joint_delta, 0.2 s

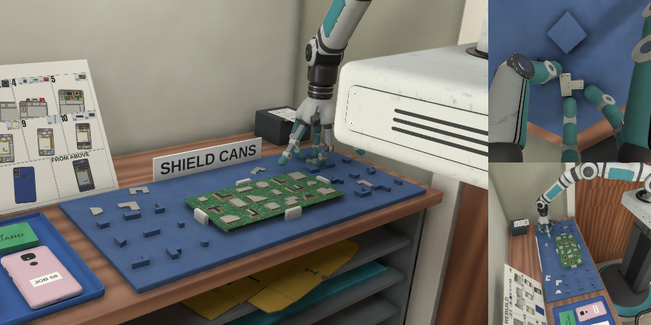R joints 33 78 56 0 46 -14, 624 -368 28, 0 0 -100, 94 -34 0, 40, tips 0 -28 147, 108 -35 134, 16 22 147, -16 23 147, -113 -37 129. Torso joints 888. Base. Camera -129 623 474, 66 -66 -36, -69 -72 5

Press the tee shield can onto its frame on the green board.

R500501499500499500500t500500500i503499497m500500500r500500500l500500500 B500500500
